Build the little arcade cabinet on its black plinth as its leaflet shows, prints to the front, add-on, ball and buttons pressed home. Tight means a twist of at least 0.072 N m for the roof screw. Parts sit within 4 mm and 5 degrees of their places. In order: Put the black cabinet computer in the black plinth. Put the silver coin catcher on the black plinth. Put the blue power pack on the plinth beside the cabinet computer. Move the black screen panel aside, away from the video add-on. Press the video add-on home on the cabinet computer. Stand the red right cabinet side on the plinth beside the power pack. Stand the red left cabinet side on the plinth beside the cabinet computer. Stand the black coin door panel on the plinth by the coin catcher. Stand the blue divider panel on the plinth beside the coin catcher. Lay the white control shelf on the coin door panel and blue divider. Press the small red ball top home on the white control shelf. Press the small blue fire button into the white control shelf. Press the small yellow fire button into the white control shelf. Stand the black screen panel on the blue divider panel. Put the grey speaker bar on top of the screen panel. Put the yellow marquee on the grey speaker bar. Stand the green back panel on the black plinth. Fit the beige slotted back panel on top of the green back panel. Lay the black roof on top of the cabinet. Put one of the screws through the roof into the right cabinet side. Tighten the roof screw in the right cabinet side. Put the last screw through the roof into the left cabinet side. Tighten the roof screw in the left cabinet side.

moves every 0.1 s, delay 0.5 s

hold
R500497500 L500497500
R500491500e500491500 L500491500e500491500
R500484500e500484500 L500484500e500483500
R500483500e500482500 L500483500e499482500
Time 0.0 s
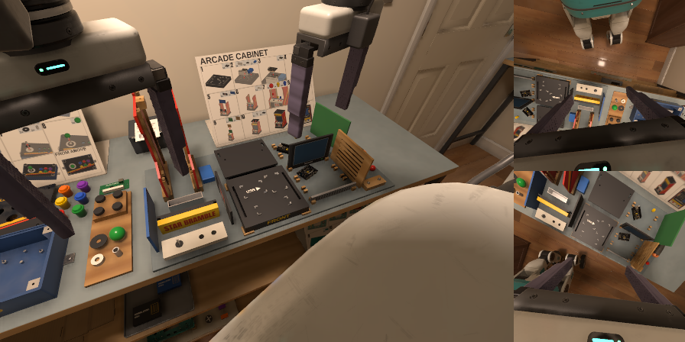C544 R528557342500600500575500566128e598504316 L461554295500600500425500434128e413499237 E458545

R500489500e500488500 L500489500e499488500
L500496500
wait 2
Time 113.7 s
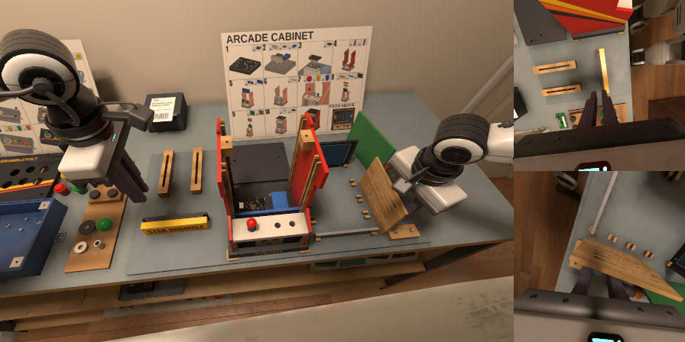C553 R586629315513599505464500593019e631533268 L442600309500600500510500401012e382517266 E492554

R499477500
R498454500
R497446498500499500500
R496447498499498500500
R492449498499498500500
R486451496499496499500e496485507
R475458493499492499500e492482516
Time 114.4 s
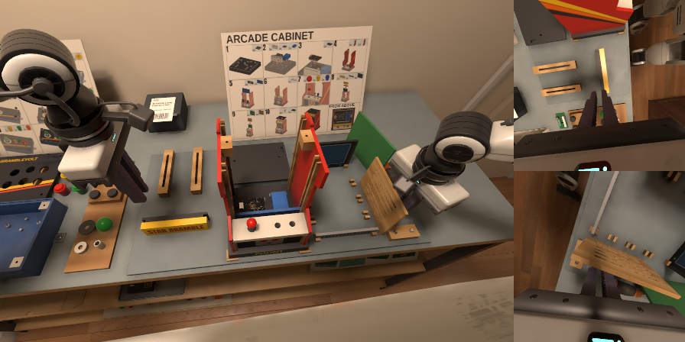C553 R585625315513599506464500593011e631533266 L442600309500600500511500401012e382517266 E492554

R464465490499488500500
R459469489499486500500
R458469489500486500500
R457470489500486500500
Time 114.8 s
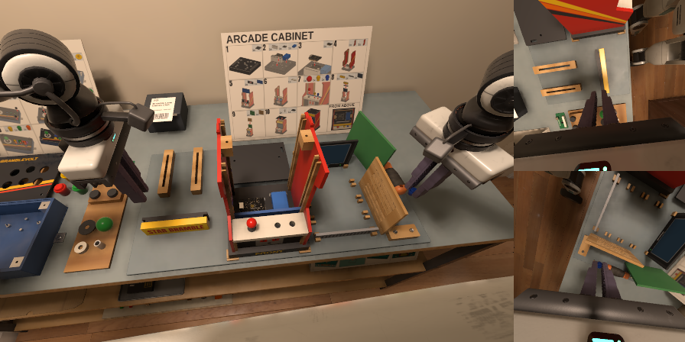C553 R583602315512599506462499592011e633529263 L442600309500600500511500401012e382517266 E492554

R457470489499486501500
R457470489499486501500
R457470489499486501500e469472523
R457470489499486500500e467470520
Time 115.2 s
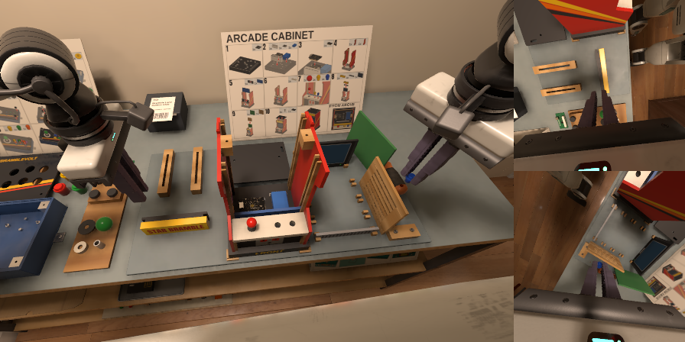C553 R569585311512599508447500585011e628521271 L442599309500600500511500401012e382517266 E492554

R457471489500486500500e465472518
R455476488500485501500e462477517 L500500500500500499500
R454485488500485501500e461481516
R459502490500487501500e465491516
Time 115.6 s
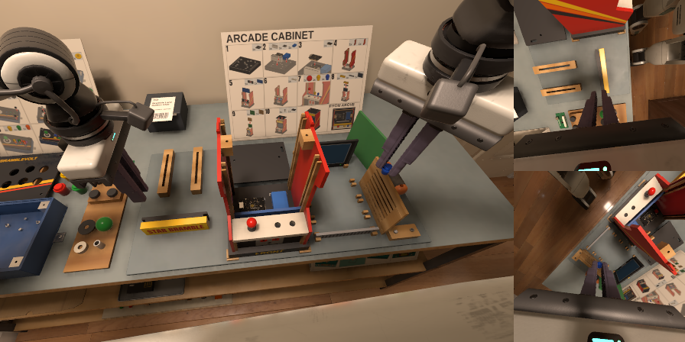C553 R550571306511599511430500572011e617510284 L442599309500600500511500401012e382516266 E492554

R468519492499490501500e472501515
R483533496499494501500e485510513
R496541499e495516511
R500544500e499519510
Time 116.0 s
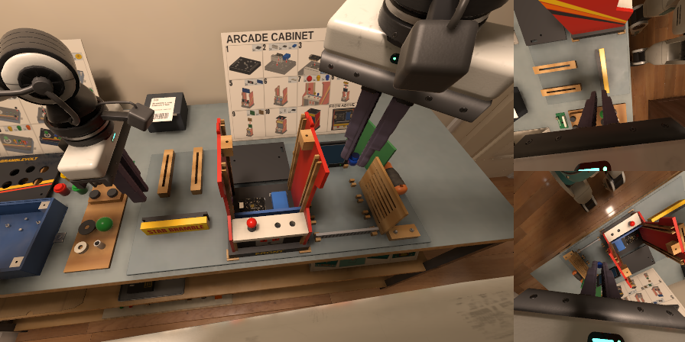C553 R531559301508599512416500554011e600498292 L442600309500600500510500401012e382517266 E492554

R500544500e498519510
R500543500
R500542500
R501538500
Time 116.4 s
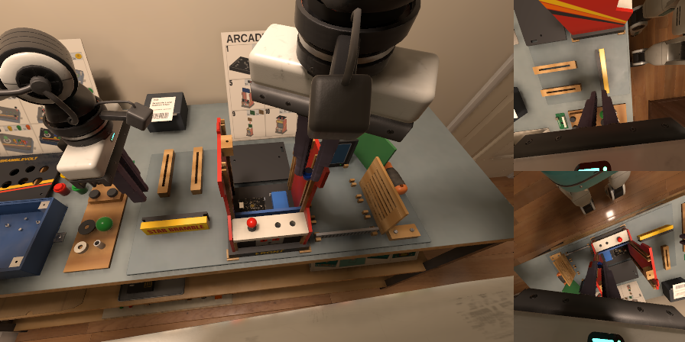C553 R517565297507599513409501541011e588497299 L442600309501600500510500401012e382517266 E492554

R501531500
R500522500
R500514500
R500507500
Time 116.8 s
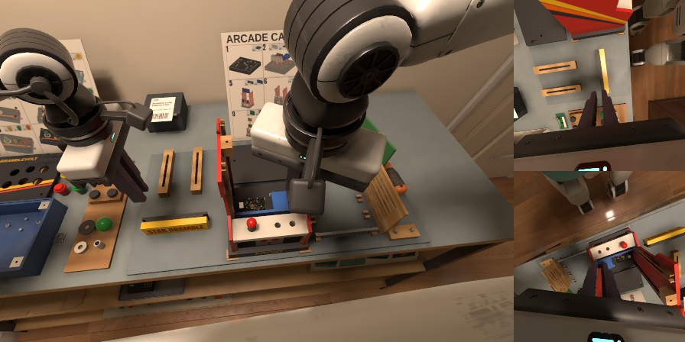C553 R517585297506599512409501541011e586506304 L442600309501600500510500401012e382517266 E492554

hold
hold
hold
hold
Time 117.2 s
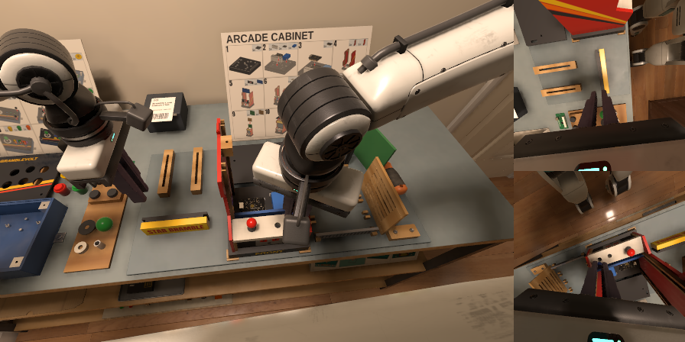C553 R517599297506599513409500541011e584514307 L442600309500600500510500401012e381517266 E492554

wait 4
R501503501
R501506502
R500508501
R500509500
R500508500
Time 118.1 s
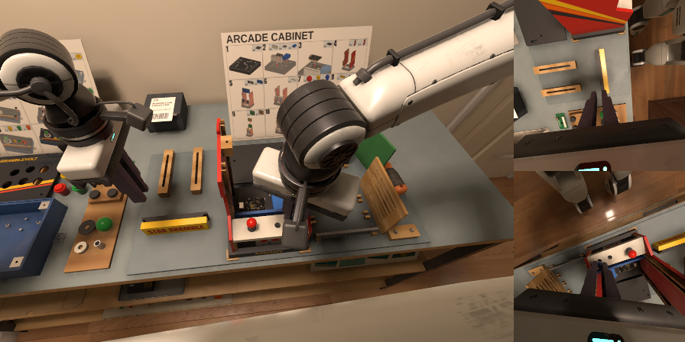C553 R517601297506599513409500541011e584515307 L442600309501600500511500401012e381517266 E492554

R500506500
R500504500
R500503500
hold
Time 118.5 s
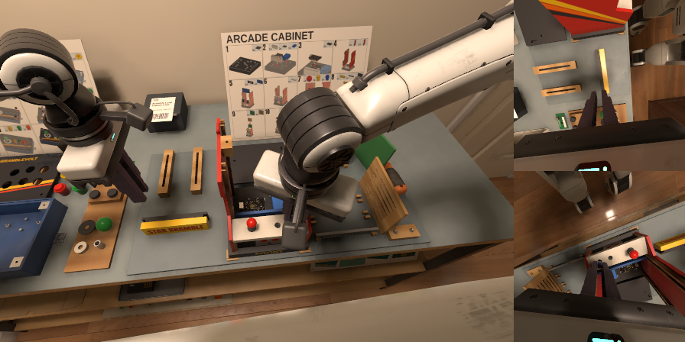C553 R518603298506599513409500541011e584516307 L442600309501600500510500401012e381517266 E492554

hold
hold
R500504500e498498500
R500509500
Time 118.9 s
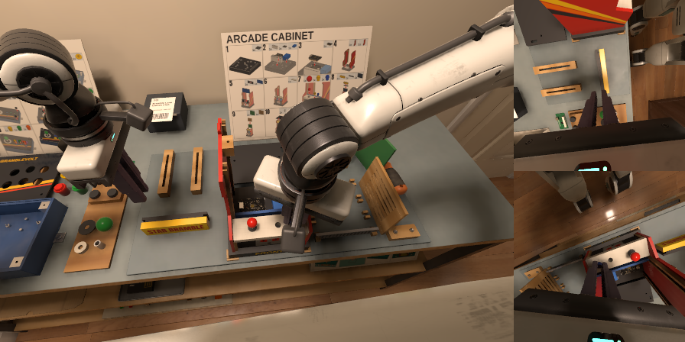C553 R518606298506599513409500541011e583518308 L442600309501600500510500401012e381517266 E492554

R500510500
R501512500499500500500
hold
R501511500
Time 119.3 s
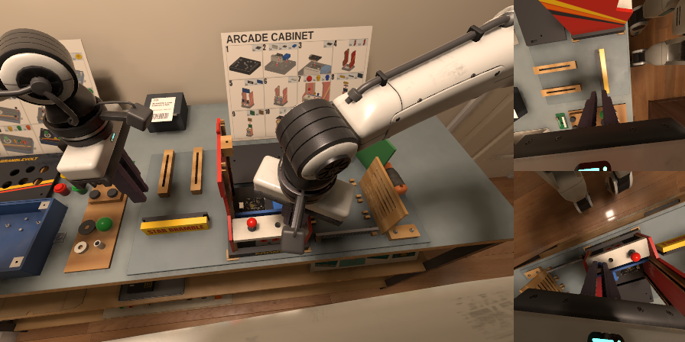C553 R518606297506599513409500541011e583518308 L442600309501600500510500401012e381517266 E492554

R501507500
R501502500
R501499500
R500496500
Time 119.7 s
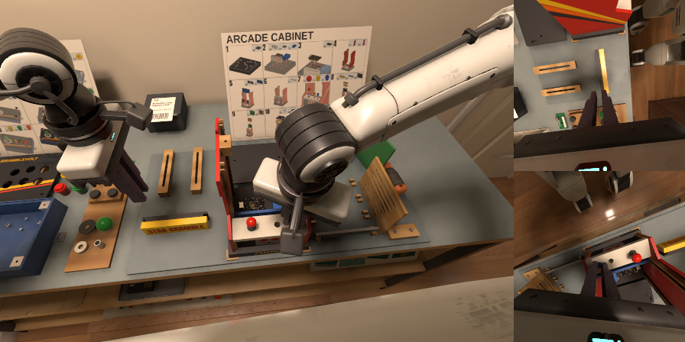C553 R518607298506599513409500541011e583517309 L442599309501600500510500401012e381517266 E492554

hold
hold
hold
R500502501
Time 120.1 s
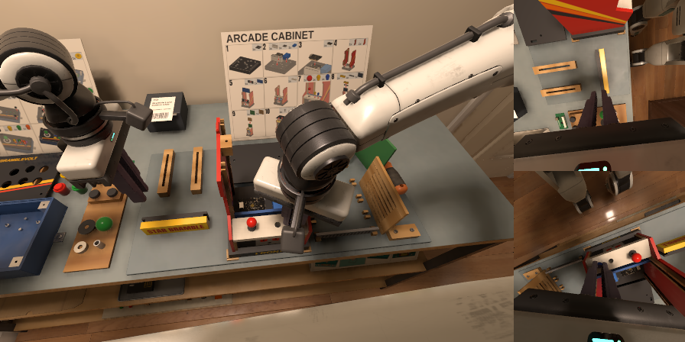C553 R518607297506599512409500541011e583517308 L442599309501600500510500401012e382517266 E492554

R500503500500500500510
R500502500500500500508
R500501500
hold
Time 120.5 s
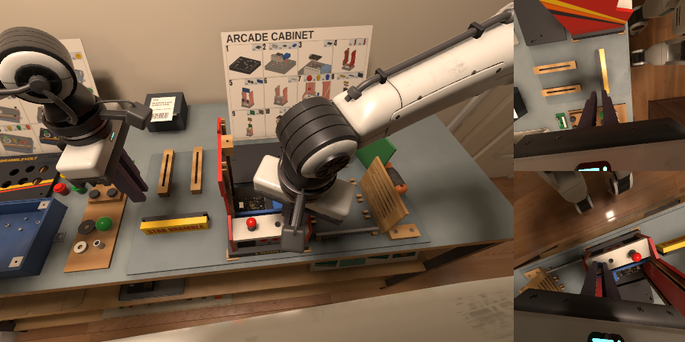C553 R518606297506599512409500541011e583517308 L442599309501600500510500401012e381517266 E492554

hold
hold
R500497500
R500478500
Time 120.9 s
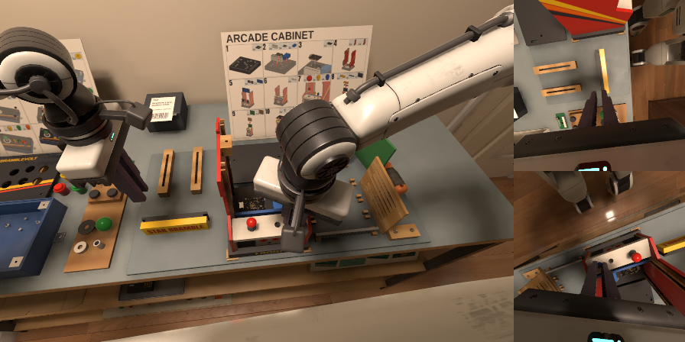C553 R518607298506599512409500541011e583517308 L442599309501600500511500401012e381517266 E492554

R500457500
R500449500
R500448500e507471488
R500448500
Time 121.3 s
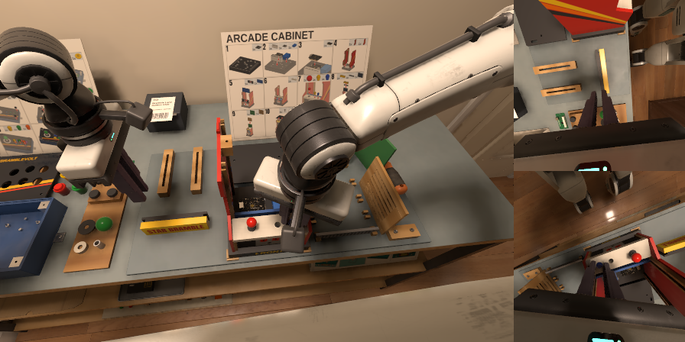C553 R518606297506599512409500541019e583517308 L442599309501600500511500401012e381517266 E492554

R500448500
R501449500
R501450502e504479488
R504459510500501500500e506485489
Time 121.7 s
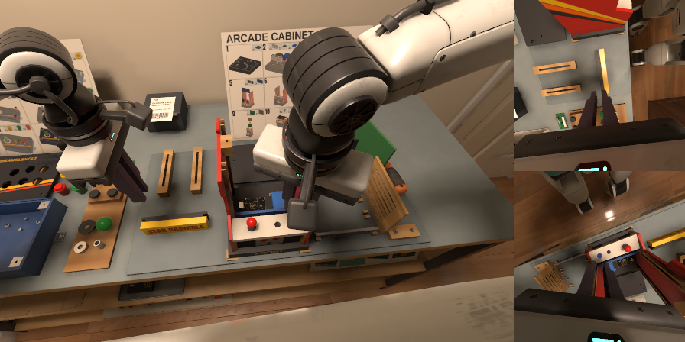C553 R518588298505599512409500541019e586510305 L442599309501600500510500401012e381517266 E492554

R509470520499502500500e510495492
R516483532498504501500
R520493542498505501500
R522499546498505501500
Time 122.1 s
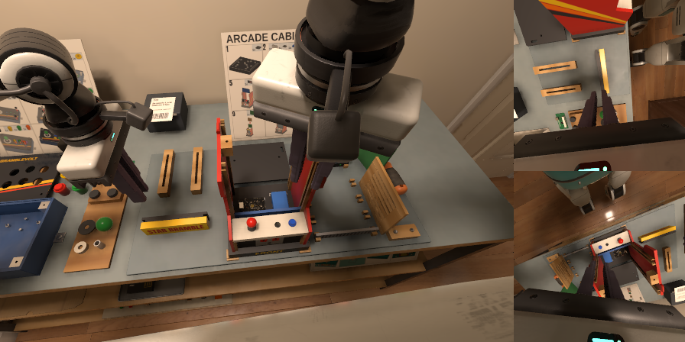C553 R518565297505599512409500541019e589499300 L442600309501600500511500401012e381517266 E492554

R522502547499505501500
R521509545499504501500e509510500
R520517542499504501500e508512501
R518527537500504501500e506517504
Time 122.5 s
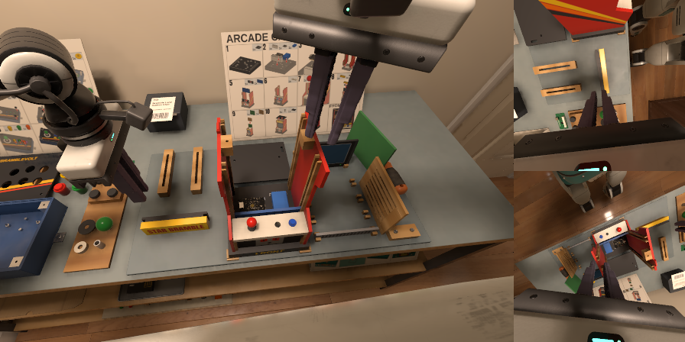C553 R523554308504599510410500544019e593496296 L442599309501600500510500401012e382517266 E492554

R516536534500504500517e505519505
R515539532500503500500e502519506
R515539532500503501500e501519506
R515539532499503501500e499519506
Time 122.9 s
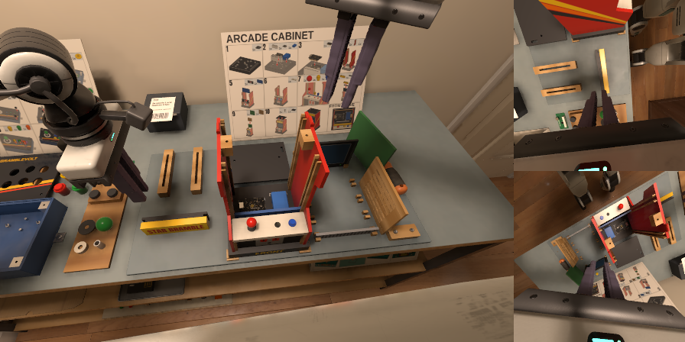C553 R532556328503600506414499550019e598502296 L442599309501600500510500401012e381517266 E492554

R514539532499503501500e497517506
R514539532500503501500
R514539531500503501500
R514541529500503500500
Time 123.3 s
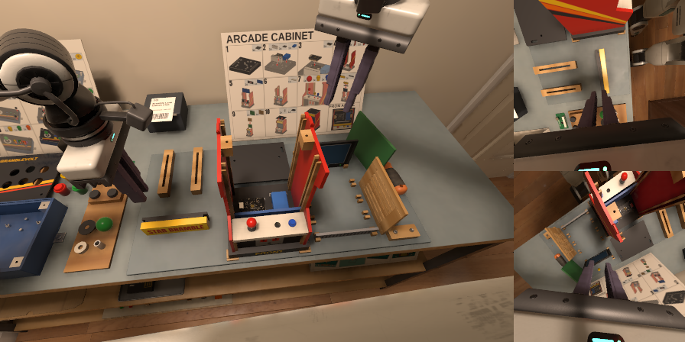C553 R539571343502600504416500555035e600510298 L442600309501600500511500401012e381517266 E492554

R512542527500503500500
R508545521500502500500
R506548515500502501500
R503543509e492517505
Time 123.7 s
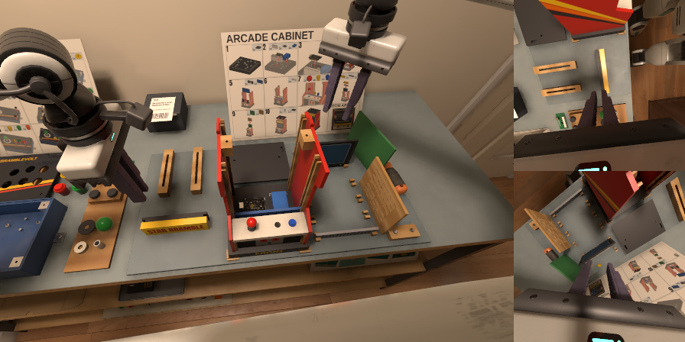C553 R546588357501600502419500559036e599518301 L442599309500600500510500401012e382517266 E492554

R501535506e493513503 Le500500500
R500524504
R500516501
R500507501
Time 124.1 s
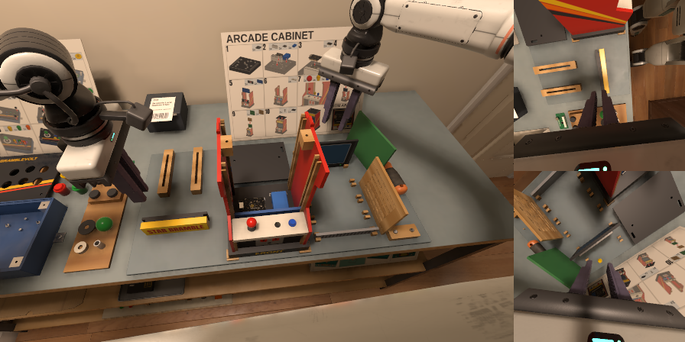C553 R551607367500600499422501562036e593528305 L442599309500600500510500401012e381517266 E492554

hold
R500500500
hold
R500502500
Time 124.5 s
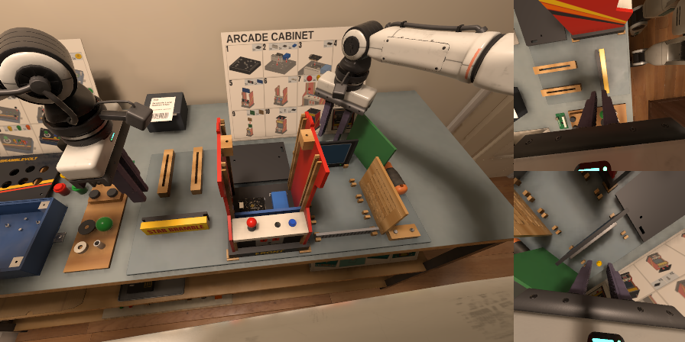C553 R552621369500600500422500563036e590535307 L442599309501600500510500401012e382517266 E492554

R500511501
R499519502
R499517502
R500509501
hold
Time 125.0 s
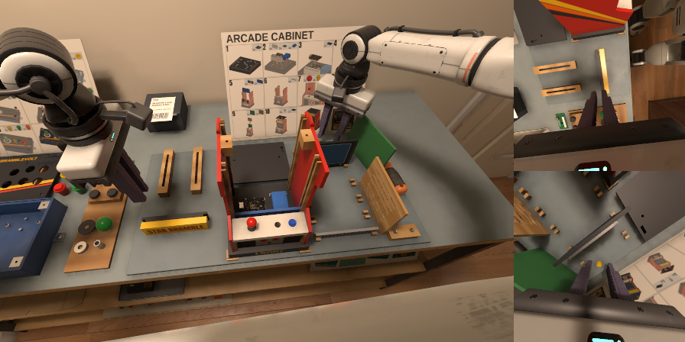C553 R552622369500600500422500563036e590536307 L442599309501600500510500401012e381517266 E492554

R500501500
R500500500500500500464
hold
hold
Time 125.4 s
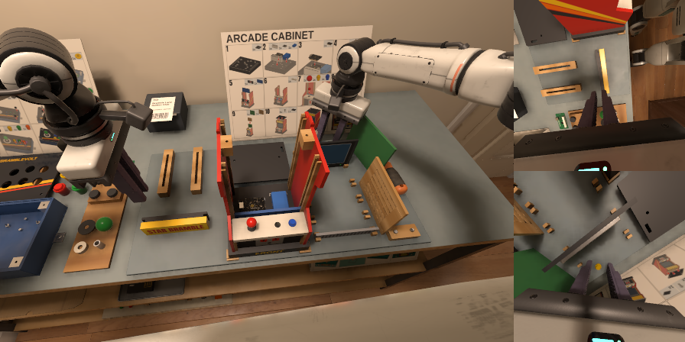C553 R552629370500600500422500563036e588540307 L442599309500600500510500401012e382517266 E492554

hold
hold
hold
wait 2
R489484496500501500500
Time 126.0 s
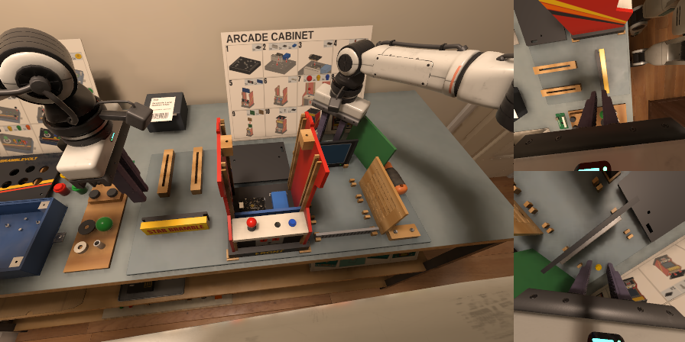C553 R552629370500600500422500563036e588540307 L442599309501600500510500401012e381517266 E492554

R477468492
R467466489500502499500e494481503
R460472486500503500500e487482505 Le501496500
R457474485499503500500
R458473483499503500500
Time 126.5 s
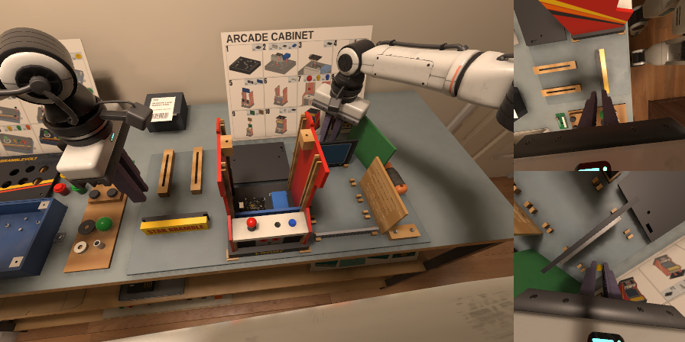C553 R552629370500600500422500563014e588540307 L442599309501600500510500401012e381517266 E492554

R460473480500503500500
R463471478500504500500
R465470474499504501500e487481502
R467472471499503501500
